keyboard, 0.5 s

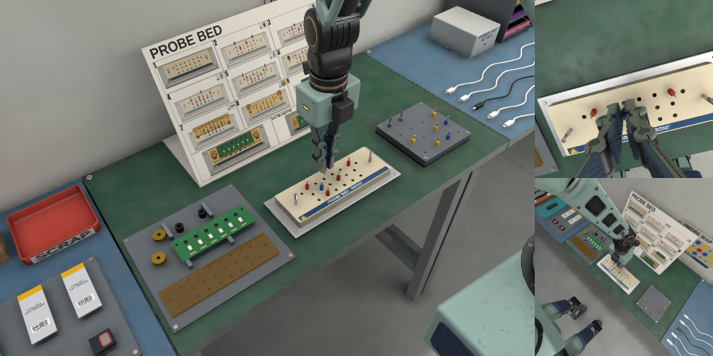R 83 609 621, 1 100 -1, 83 0 56, 6. Base. Camera 690, -4 72 69, 100 5 0

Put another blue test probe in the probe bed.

> f5 x6
